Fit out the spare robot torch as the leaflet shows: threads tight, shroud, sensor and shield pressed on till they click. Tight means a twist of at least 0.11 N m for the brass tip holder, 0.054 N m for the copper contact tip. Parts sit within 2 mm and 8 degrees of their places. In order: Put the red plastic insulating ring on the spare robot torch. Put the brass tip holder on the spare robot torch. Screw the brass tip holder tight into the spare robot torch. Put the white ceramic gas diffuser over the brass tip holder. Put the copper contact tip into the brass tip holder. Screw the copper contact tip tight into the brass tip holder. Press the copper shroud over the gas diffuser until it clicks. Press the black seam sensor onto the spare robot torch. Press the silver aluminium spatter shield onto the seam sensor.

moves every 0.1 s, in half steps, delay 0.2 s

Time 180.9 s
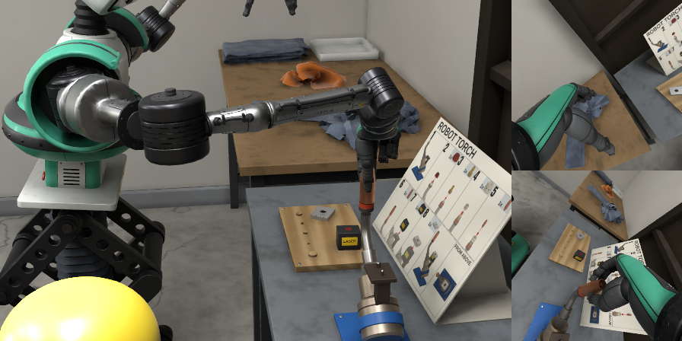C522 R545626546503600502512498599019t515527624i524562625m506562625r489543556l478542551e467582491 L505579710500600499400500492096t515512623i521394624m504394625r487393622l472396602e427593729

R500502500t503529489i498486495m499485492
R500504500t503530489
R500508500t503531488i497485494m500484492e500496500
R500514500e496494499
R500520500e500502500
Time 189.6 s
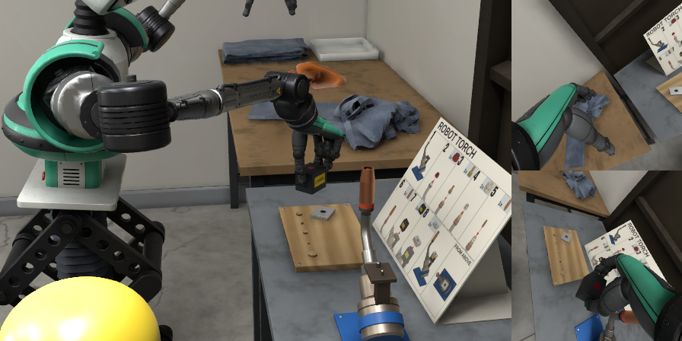C522 R522630565501600499558500581044t515515625i524574625m507574625r490542557l478541551e454575484 L505579710500600499400500492096t515512623i521394624m504394625r487393622l472396602e427593729

R532484376500436502500
R549502381500444502500
R565518390500452502500
R572532405500462502500
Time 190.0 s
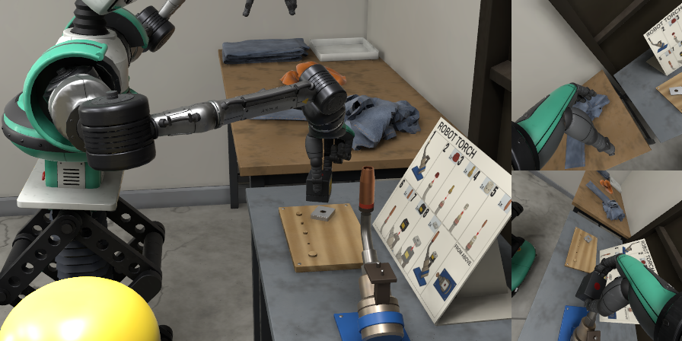C522 R525625541501600500517500599044t515515625i524574625m507574625r490542557l478541551e449580481 L505579710500600499400500492096t515512623i521394624m504394625r487393622l472396602e427593729

R573540421498474500500
R566546439498484500500
R558546452
R545546467e553512541
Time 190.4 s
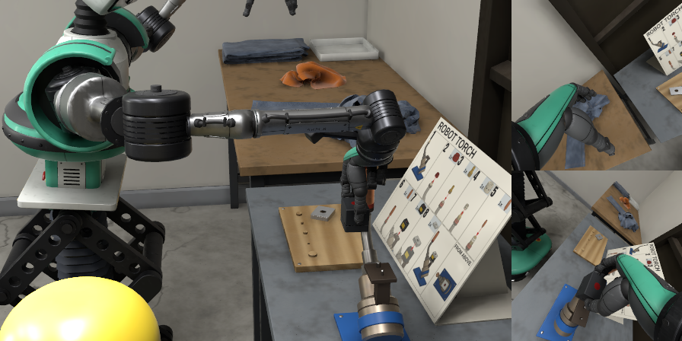C522 R539632523500600500493500600044t515515625i524574625m507574625r490542557l478541551e461580488 L505580710500600499400500492096t515512623i521394624m504394625r487393622l472396602e427593729

R531546480
R518540488
R507530495
R502516498
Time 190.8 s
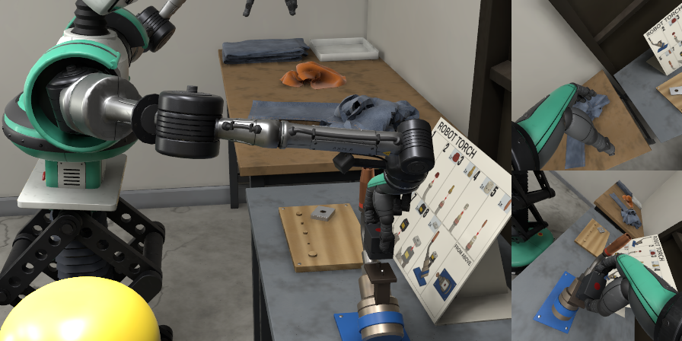C522 R548641517500600500491500600044t515515625i524574625m507574625r490542557l478541551e471583496 L505580710500600499400500492096t515512623i521394624m504394625r487393622l472396602e427593729

hold
hold
hold
R498502502500500498500
R498506502499498496500
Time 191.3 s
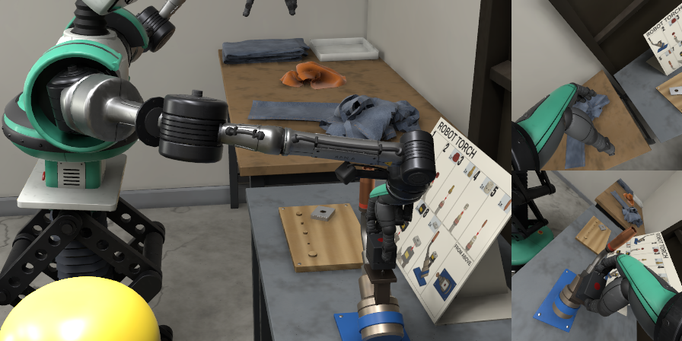C522 R548644517500600500491500600044t515515625i524574625m507574625r490542557l478541551e473585497 L505579710500600499400500492096t515512623i521394624m504394625r487393622l472396602e427593729

R498506502
R500504500502500498500
R500502500
hold
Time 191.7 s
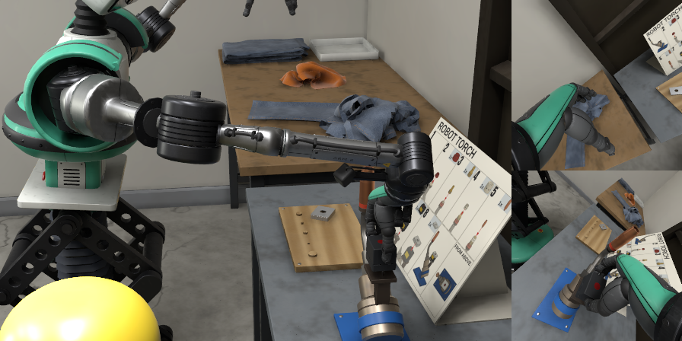C522 R548645517502600499491501600044t515515625i524574625m507574625r490542557l478541551e472585496 L505579710500600499400500492096t515512623i521394624m504394625r487393622l472396602e427593729

hold
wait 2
R500500500
R500502500
R500504500
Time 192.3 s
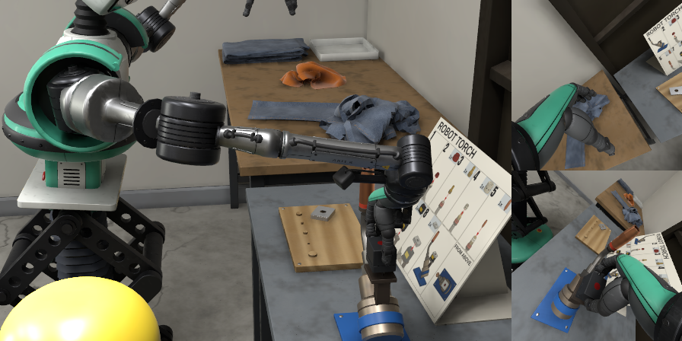C522 R548646517502600500491500600044t515515625i524574625m507574625r490542557l478541551e472585496 L505579710500600499400500492096t515512623i521394624m504394625r487393622l472396602e427593729

R500504500
R498506500
R498508500
R500510500
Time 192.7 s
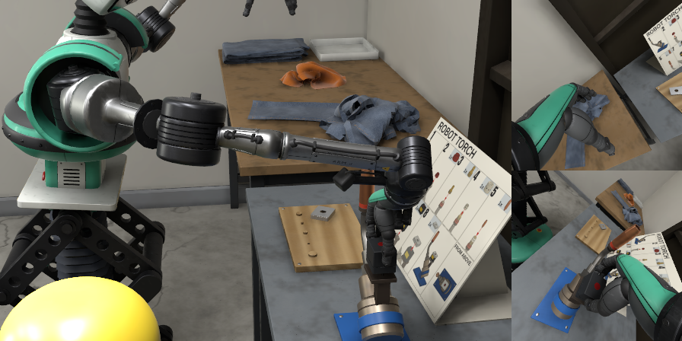C522 R548646517502600500491500600044t515515625i524574625m507574625r490542557l478541551e472586496 L505579710500600499400500492096t515512623i521394624m504394625r487393622l472396602e427593729

R500512500
R500514500
hold
R500514498t501528494i498489498m499488497r500501499
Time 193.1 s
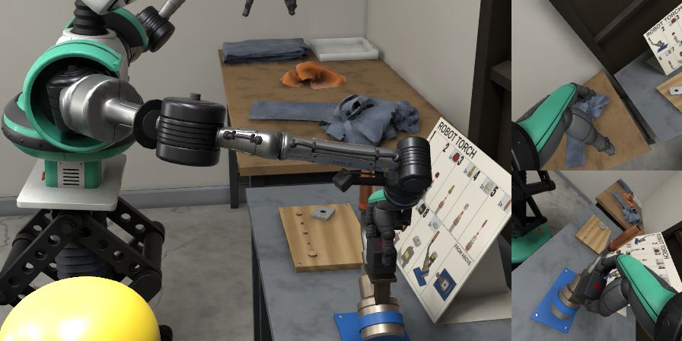C522 R548646518503600500491500600044t515514624i524573625m507573625r490542557l478541551e472586496 L505579710500600499400500492096t515512623i521394624m504394625r487393622l472396602e427593729

hold
hold
R500508500496500501500
R500504500
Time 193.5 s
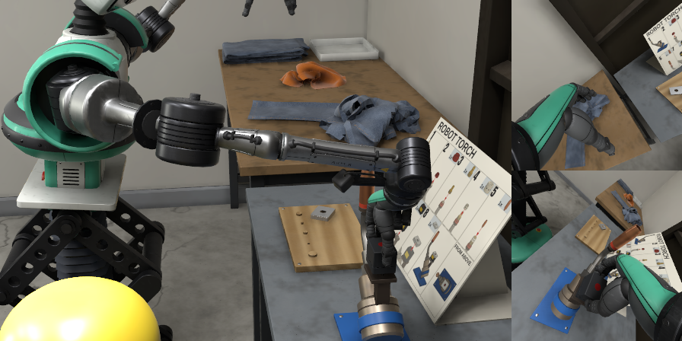C522 R548647518503600501491500600044t514514624i523573625m506573625r490543556l478541551e472586496 L505579710500600499400500492096t515512623i521394624m504394625r487393622l472396602e427593729

R500500500494502499500
R500496500
hold
hold
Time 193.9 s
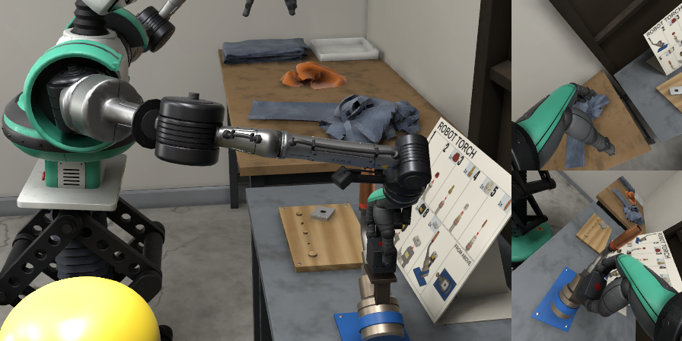C522 R548646518503600498492503600044t514515624i523574625m506574625r490543556l478541551e471585496 L505580710500600499400500492096t515512623i521394624m504394625r487393622l472396602e427593729

hold
R498496500502498502500
R498494498504498501500
hold
hold
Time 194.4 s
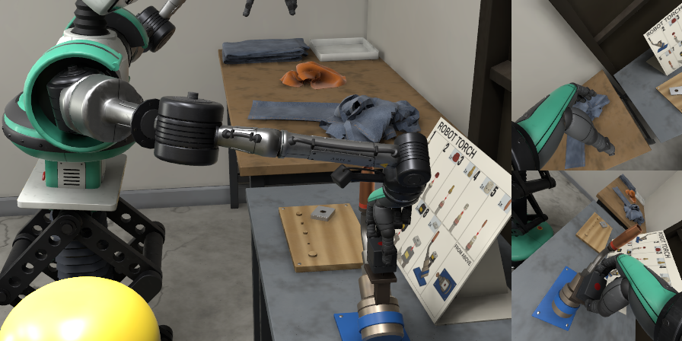C522 R548646518503600498491502600044t514515624i523574625m506574625r490543556l478541551e471585495 L505579710500600499400500492096t515512623i521394624m504394625r487393622l472396602e427593729

R498498500500500502500
hold
hold
hold
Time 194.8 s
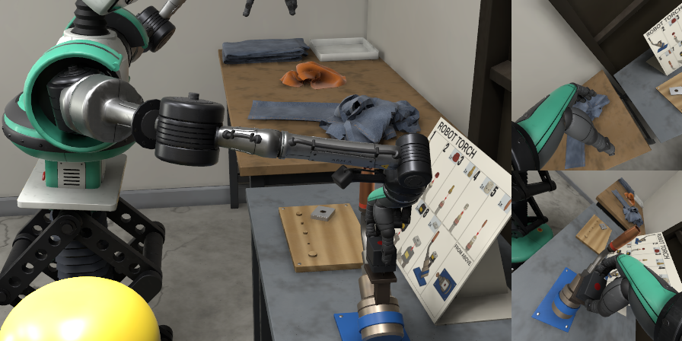C522 R548646517502600499491501600044t514515624i523574625m506574625r490543556l478541551e471585496 L505579710500600499400500492096t515512623i521394624m504394625r487393622l472396602e427593729

R502498500
hold
R500502502
R500504502
R500506500
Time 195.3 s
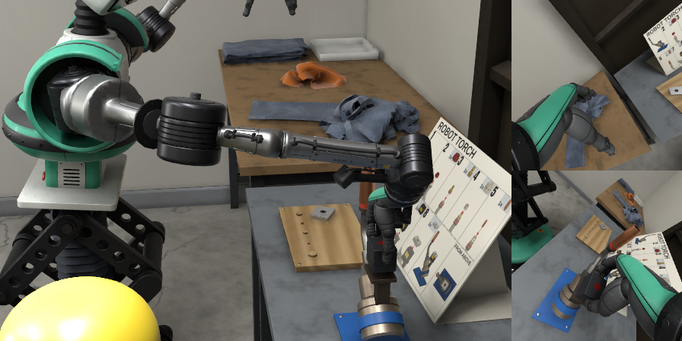C522 R548646517502600499491501600044t514515624i523574625m506574625r490543556l478541551e472585496 L505579710500600499400500492096t515512623i521394624m504394625r487393622l472396602e427593729

R500506500
R500508498
R500510498
R500512500500500500500
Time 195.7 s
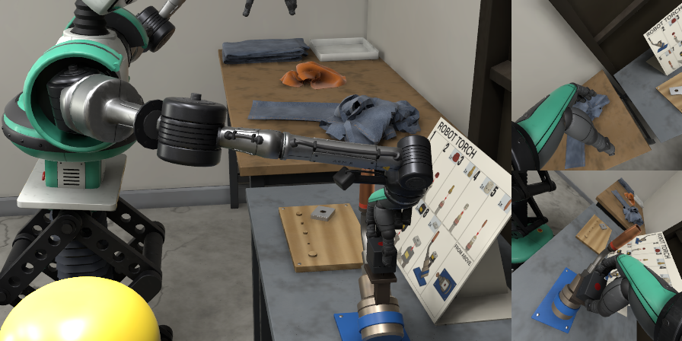C522 R548646518502600500491501600044t514515624i523574625m506574625r490543556l478541551e472586496 L505579710500600499400500492096t515512623i521394624m504394625r487393622l472396602e427593729

R500514500
hold
R500514498
hold
hold
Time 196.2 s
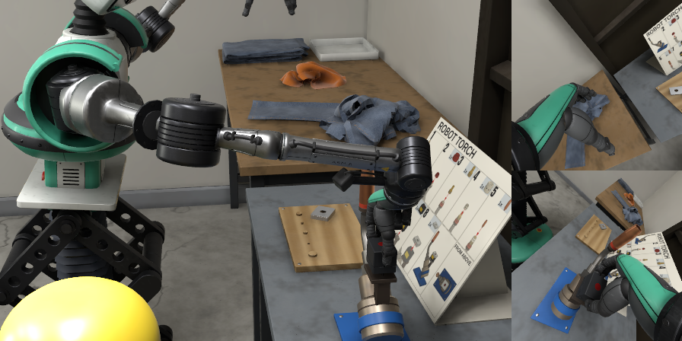C522 R548646518502600500491500600044t514514624i523574625m506574625r490543556l478541551e472586496 L505579710500600499400500492096t515512623i521394624m504394625r487393622l472396602e427593729

R498508498498500500500
R498504498
R498500498498500498500
R500496498498500498500e493488497
R500496498
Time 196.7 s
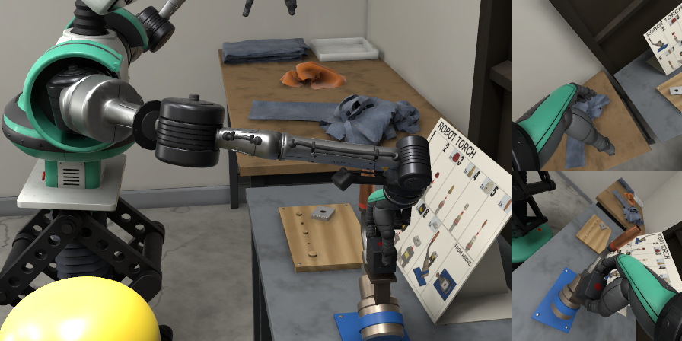C522 R548646518502600500491501600044t514515624i523574625m506574625r490543556l478541551e472586496 L505579710500600499400500492096t515512623i521394624m504394625r487393622l472396602e427593729

hold
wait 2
R498496502
R498496502502500502500
R498498500
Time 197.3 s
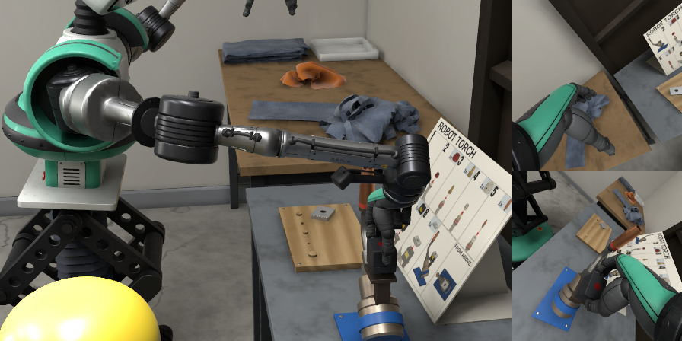C522 R548646517503600499491502600044t514515624i523574625m506574625r490543556l478541551e471585495 L505579710500600499400500492096t515512623i521394624m504394625r487393622l472396602e427593729

R500502500
R500506500
R500508500
R500508500
